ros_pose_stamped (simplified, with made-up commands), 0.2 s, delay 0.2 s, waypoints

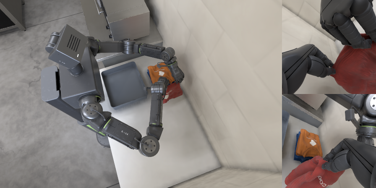R 485 -69 280, 11 4 -99, 55 83 9, 2, tips 12 28 106, 18 43 106, 4 43 106, -11 41 103, -24 40 92. L 594 -74 278, 20 -15 -97, -16 97 -19, 0, tips 12 -30 106, 17 -43 106, 2 -40 106, -11 -38 102, -23 -40 91. Base. Camera 278 -487 1208, 6 39 -92, 96 -27 -5
right_pose: {position: {x: 0.4850, y: -0.0685, z: 0.2802}, orientation: {x: 0.287, y: 0.956, z: 0.033, w: 0.047}}
right_gripper: {position: 0.0025}
right_thumb: {thumb_x: 0.0123, thumb_y: 0.0278, thumb_z: 0.1058}
right_index: {index_x: 0.0178, index_y: 0.0426, index_z: 0.1056}
right_middle: {middle_x: 0.0036, middle_y: 0.0432, middle_z: 0.1061}
right_ring: {ring_x: -0.0110, ring_y: 0.0408, ring_z: 0.1034}
right_little: {little_x: -0.0235, little_y: 0.0403, little_z: 0.0918}
left_pose: {position: {x: 0.5940, y: -0.0737, z: 0.2782}, orientation: {x: -0.090, y: 0.988, z: -0.086, w: 0.094}}
left_gripper: {position: 0.0000}
left_thumb: {thumb_x: 0.0122, thumb_y: -0.0304, thumb_z: 0.1056}
left_index: {index_x: 0.0170, index_y: -0.0427, index_z: 0.1056}
left_middle: {middle_x: 0.0020, middle_y: -0.0404, middle_z: 0.1059}
left_ring: {ring_x: -0.0109, ring_y: -0.0381, ring_z: 0.1021}
left_little: {little_x: -0.0233, little_y: -0.0397, little_z: 0.0913}
base: {forward: 0.0000, left: 0.0000, turn_left: 0.000}

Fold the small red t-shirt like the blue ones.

right_pose: {position: {x: 0.4742, y: -0.1071, z: 0.2702}, orientation: {x: 0.290, y: 0.955, z: 0.031, w: 0.047}}
right_gripper: {position: 0.0000}
right_thumb: {thumb_x: 0.0154, thumb_y: 0.0564, thumb_z: 0.0941}
right_index: {index_x: 0.0160, index_y: 0.0266, index_z: 0.0987}
right_middle: {middle_x: 0.0040, middle_y: 0.0361, middle_z: 0.1023}
right_ring: {ring_x: -0.0109, ring_y: 0.0386, ring_z: 0.1022}
right_little: {little_x: -0.0235, little_y: 0.0404, little_z: 0.0918}
left_pose: {position: {x: 0.5832, y: -0.1122, z: 0.2682}, orientation: {x: -0.086, y: 0.988, z: -0.087, w: 0.096}}
left_thumb: {thumb_x: 0.0158, thumb_y: -0.0572, thumb_z: 0.0938}
left_index: {index_x: 0.0164, index_y: -0.0280, index_z: 0.0993}
left_middle: {middle_x: 0.0039, middle_y: -0.0326, middle_z: 0.1016}
left_little: {little_x: -0.0231, little_y: -0.0401, little_z: 0.0913}
base: {forward: 0.0002, left: 0.0002, turn_left: 0.000}
